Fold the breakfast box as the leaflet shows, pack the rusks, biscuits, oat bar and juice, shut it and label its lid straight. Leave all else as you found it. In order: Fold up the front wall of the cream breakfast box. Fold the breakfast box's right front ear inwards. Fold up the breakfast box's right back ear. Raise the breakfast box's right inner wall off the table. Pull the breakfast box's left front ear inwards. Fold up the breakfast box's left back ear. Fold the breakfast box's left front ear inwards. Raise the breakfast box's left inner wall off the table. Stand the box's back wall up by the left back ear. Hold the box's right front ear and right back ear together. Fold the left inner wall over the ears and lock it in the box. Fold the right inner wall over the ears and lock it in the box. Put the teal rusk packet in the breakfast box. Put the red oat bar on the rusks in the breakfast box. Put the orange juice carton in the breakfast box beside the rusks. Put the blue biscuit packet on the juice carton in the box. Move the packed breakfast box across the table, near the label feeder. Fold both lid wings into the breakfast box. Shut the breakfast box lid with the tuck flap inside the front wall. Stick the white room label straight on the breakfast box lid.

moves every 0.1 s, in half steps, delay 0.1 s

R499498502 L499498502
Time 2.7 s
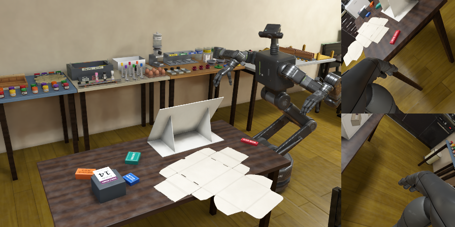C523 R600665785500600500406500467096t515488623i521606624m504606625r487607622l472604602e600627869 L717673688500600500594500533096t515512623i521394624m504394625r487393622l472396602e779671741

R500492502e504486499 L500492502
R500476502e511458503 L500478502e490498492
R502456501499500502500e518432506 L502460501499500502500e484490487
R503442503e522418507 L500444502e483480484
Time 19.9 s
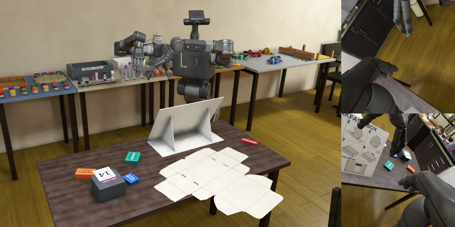C523 R456627724500599490504490401096t515488623i521606624m504606625r487607622l472604602e412612812 L487627688502600495600498499096t515512623i521394624m504394625r487393622l472396602e584586712

B547470538
B543472535
B540475533
B536477530
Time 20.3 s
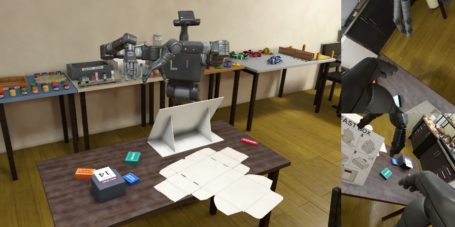C523 R448627701502599490515490402096t515488623i521606624m504606625r487607622l472604602e394612783 L482626669503600495599498510096t515512623i521394624m504394625r487393622l472396602e576586703

B532480526
B527482523
B522485519
B518488515
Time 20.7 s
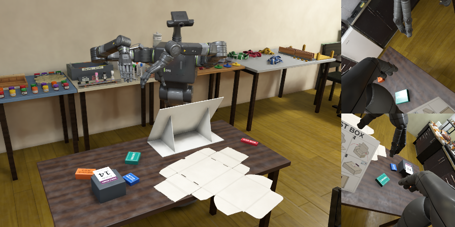C523 R444627684502599490523490403096t515488623i521606624m504606625r487607622l472604602e384612761 L481627655503600495598498518096t515512623i521394624m504394625r487393622l472396602e572586696

B513491510
B508494507
B504498504
B505499506
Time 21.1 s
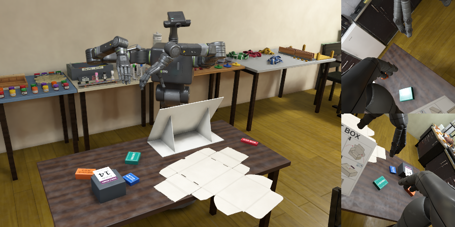C523 R442627677503599490526490404096t515488623i521606624m504606625r487607622l472604602e379612752 L480626649503600495598498521096t515512623i521394624m504394625r487393622l472396602e570586694

B512498514
B521496526
B531495538
B539493548
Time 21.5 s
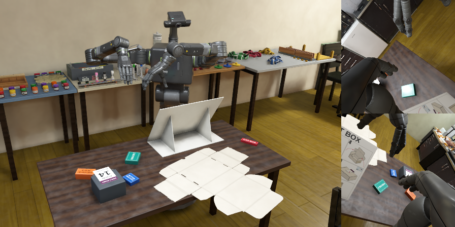C523 R446626671503599489530489405096t515488623i521606624m504606625r487607622l472604602e379612742 L485626645503600495597498525096t515512623i521394624m504394625r487393622l472396602e571586691

B548492558
B553492565
B558492570
B559492572
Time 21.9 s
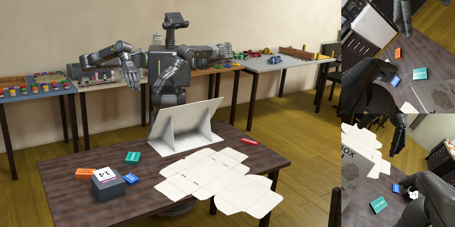C523 R458627644505599490545489411096t515488623i521606624m504606625r487607622l472604602e382612704 L501626624504600496592498540096t515512623i521394624m504394625r487393622l472396602e580586684

B561492575
B561492575
B561492574
B557492569
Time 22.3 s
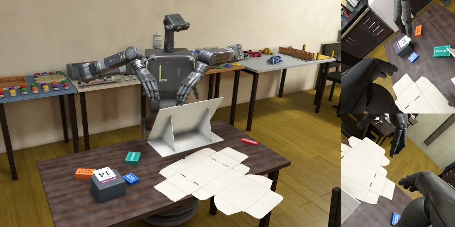C523 R483627611507599492562490423096t515488623i521606624m504606625r487607622l472604602e396612655 L529626601505600497581498559096t515512623i521394624m504394625r487393622l472396602e593586678

B551493563
B544493554
B537494546
B529495536
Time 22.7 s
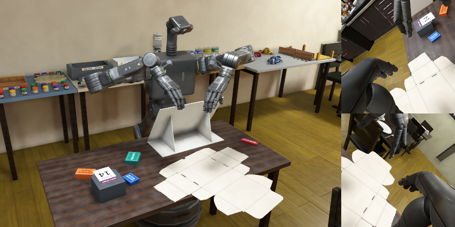C523 R510627588508599494576490435096t515488623i521606624m504606625r487607622l472604602e415612615 L557627586505600498569498573096t515512623i521394624m504394625r487393622l472396602e606586674

B520497525
B510498512
hold
hold
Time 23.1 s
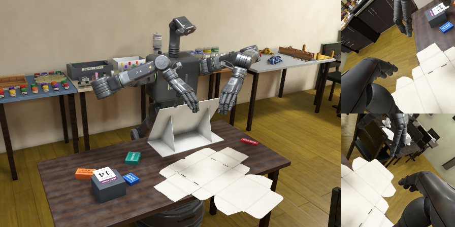C523 R522627580508599494581490442096t515488623i521606624m504606625r487607622l472604602e426612600 L569627582505600498563498578096t515512623i521394624m504394625r487393622l472396602e611585673

hold
hold
hold
hold
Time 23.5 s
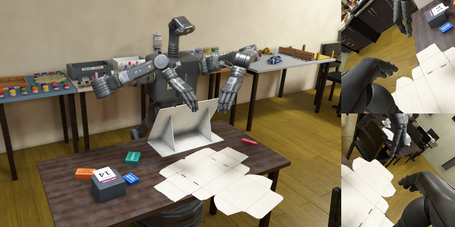C523 R521626581509599494580489441096t515488623i521606624m504606625r487607622l472604602e425612600 L568626583505600498563498578096t515512623i521394624m504394625r487393622l472396602e610586673

hold
hold
hold
hold
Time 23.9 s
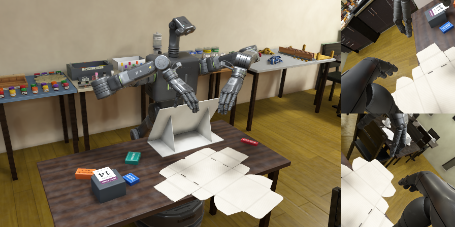C523 R522627580508599494580490442096t515488623i521606624m504606625r487607622l472604602e426612600 L569626582505600498563498578096t515512623i521394624m504394625r487393622l472396602e610586673

hold
Rm500498500
Ri498500500m500481499r500489501l500498501
Ri496500500m500456485r500458494l502476507
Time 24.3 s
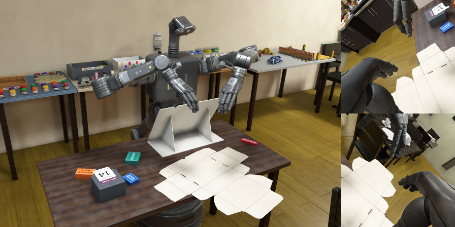C523 R522627580509599494580489441096t515488623i521606624m504606625r487607622l472604602e426612600 L569626582505600498563498578096t515512623i521394624m504394625r487393622l472396602e611586673

Ri495500500m502445462r502437467l506446496
Rm502460457r503450448l507440468
Ri498500500m502483470l505462455
Rl501489465
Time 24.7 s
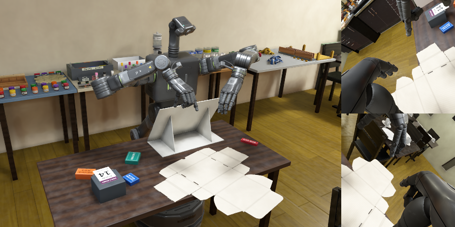C523 R522627580509599494580489442073t515488623i516605624m505547591r489543590l477549597e426612600 L569626582505600498563498578096t515512623i521394624m504394625r487393622l472396602e611586673

Rm500499494l500500486
Ri500499500m500500495r500501495l500501494 Lm500501500r500501500
R499512504t500506501i500494501 L496516501t500494501i500506501m500506500r500506500l500504502
R499536504t500511501i500489501 L489542499t500489501i500511501m500511500r500511500l500508504
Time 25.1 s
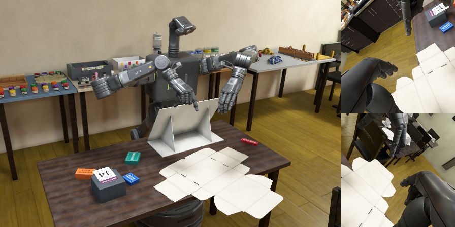C523 R522627580509599494580489441071t515488623i515605624m506543576r490539569l478538562e426612600 L569626582505600498563498578096t515512623i521394624m504394625r487393622l472396602e610586673

R497564503t500512501i500486498 L480574495500502500500t500488503i500507502m500505500r500507500l500505503
R494584501500502500500t500511499i500486492 L473596490t500498500i500501500r500501500l500497499e497536478
R492598502t500511493i500486485 L470608489500502500500t500499500i500501500m500501500r500502500l500499500e494542475
R493602504500502500500t500513485i500489486 L468610489500502500500t500486500i500508500m500505500l501503502e491546473
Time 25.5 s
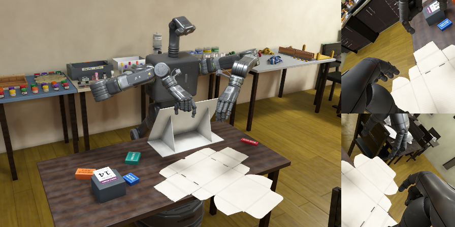C523 R521638580508599494580490441049t515501624i516587622m506544574r490540566l478539560e422617601 L566639581505600498563498577084t515501626i521403626m504401625r488402622l472400605e611591670

R493600506500502500500t500510484i500497492 L470608489t500501499i500500499m500503500l500502501
R495598505t500504491i501498497 L472610488498502500500t500497500i500501500m500502500l500503501
R493598504500502500500i500501500 L472610488t500507499i500497499e480552470
R493600504t500506500i501494498m500500499r500500499l500501499 L471612491500502500500
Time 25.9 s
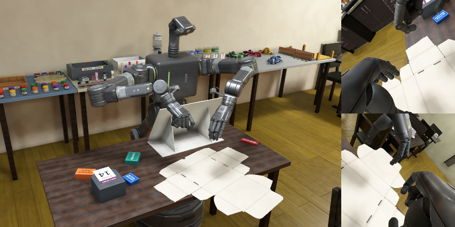C523 R520658581508599494579490440031t516515608i516578608m506544574r490540566l478539560e418624604 L559661578505600498564498576077t515498625i521406626m504405625r488404622l472404607e609601665

R493600504t500502498i500499499m501500500r500500499 L470608489500502500500i500499500
R493602504498502500500t501506497i501495498m500500499e494532510 L470610489
R492600502t501499498i500502500m500500501r500500501l501500501e496530509 L475600490498502500500
R495600503500502500500t500499500 L477586491
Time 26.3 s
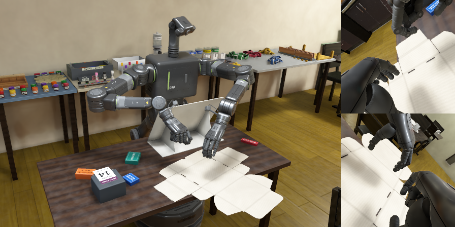C523 R518678581508599494579490439025t516519607i517575607m507544574r490540566l478539559e416631606 L554683575505600499565498576081t515501624i521405625m504405625r488404622l473407608e604613659

R495590503500502500500 L484556496
R495574503 L494524500
R497548505 L499504502
R499520504
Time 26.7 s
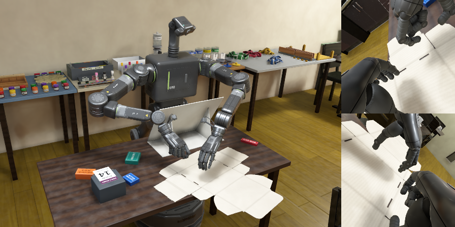C523 R517696581508599494578490438027t516518607i517576607m506544575r490540567l479539560e416638608 L550696574505600498566498575081t515501624i521405626m504405625r488404622l473407608e600621657

hold
hold
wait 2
R503496503
R503494505
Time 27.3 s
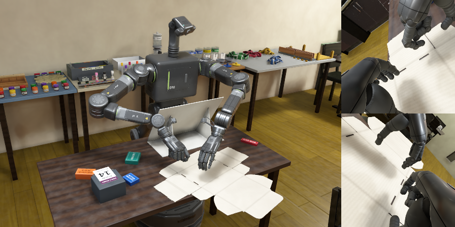C523 R516699581508599494578490438027t516518607i516576607m506544575r490540567l479539560e416639608 L550696574505600498566498575081t515501624i521405626m504405625r488404622l473407608e600621657

hold
hold
hold
R489516513 L500520502
R476534527 L500544502e485524491
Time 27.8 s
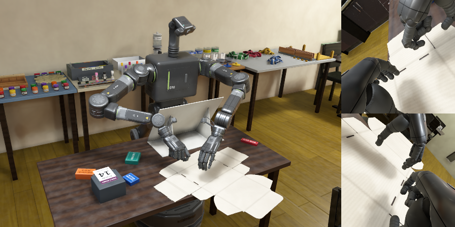C523 R517699582508599494578490438027t516518607i516576607m506544575r490540567l479539560e416639608 L550696574505600498566498575081t515501624i521405626m504405625r488404622l473407608e600621657

R466550537 L500560502e484536494
R465552540 L500554502
R470548535 L500544502
R476538529 L500530502
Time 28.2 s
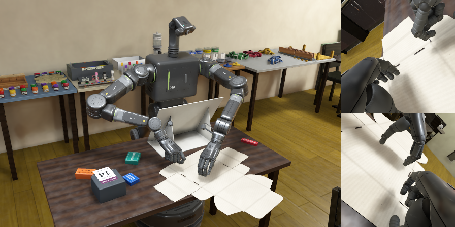C523 R511707587508599493578490438027t516518607i516576607m506544575r490540567l479539560e412641612 L550706574505600498566498575081t515501624i521405626m504405625r488404622l473407608e597627656

R487528516 L502522501
R496522507 L500520502
R505512497 L503526503m500499500
R508504492 L503532503
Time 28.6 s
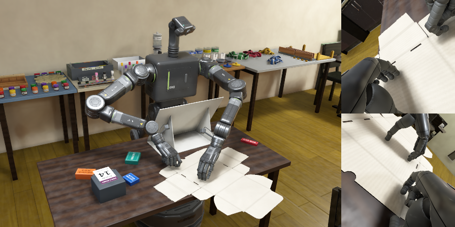C523 R508714591508599493578489438027t516518607i516576607m506544575r490540567l479539560e410643614 L550710573504600497566500575080t515501624i521405626m504406625r488404622l473407608e596631656

R512500489 L503532505
R513500486 Lt500499500
R513500486
R512500489 Lm500498501
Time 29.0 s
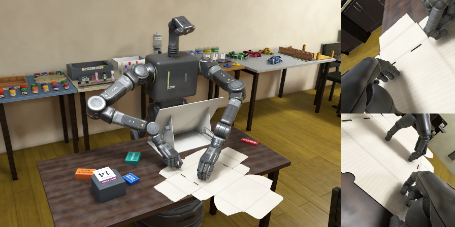C523 R509715589508599493578489438027t516518607i516576607m506544575r490540567l479539560e412644613 L550710573503600496566501575081t515502624i521406626m504406625r488404622l473407608e596633656

R510500489
Re507496494 Lt500498501
Lt501498501
Rt499502499 Li501498500
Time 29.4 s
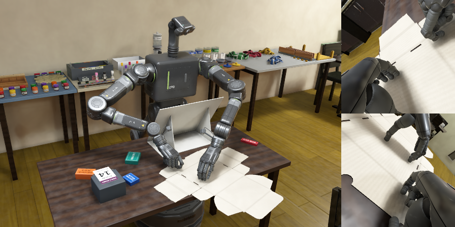C523 R510714589508599494578490438029t516516607i516576607m506544575r490540567l479539560e413644612 L550710573503600496566501575082t514502624i521406626m504405625r488404622l473407608e596633656

Rt499503499 L502534510505502497500t501497500i501498499
Rt500503498
hold
Rt500503498 L502536508
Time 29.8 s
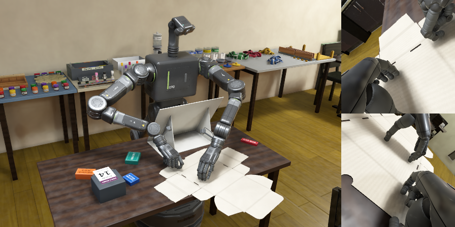C523 R510715588508599494578490438029t516516607i516576607m506544575r490540567l479539560e413644612 L550710573504600496566501575082t515502624i521405625m504405625r488404622l473407608e596632656

R509494494t500503499 L502538510
R510484491 L502540510t501496501
R514470488500500498500 L502542510
R517456485t500504498 Li501498501
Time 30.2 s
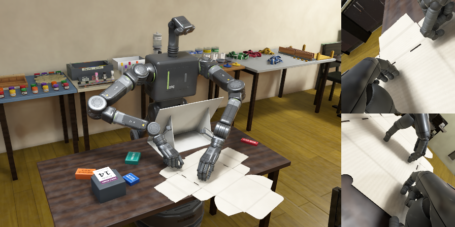C523 R510713588508599494578490438028t516517607i516576607m506544575r490540567l479539560e413644612 L550710572504600495566501575082t514503624i521405625m504406625r488404622l473407608e595633656

R524446480 Lm501497502
R530438472498500499500t499504497 Lt502495502
R531444467t500499500 Lt502495501i502499500
R530452465 Lt502495501
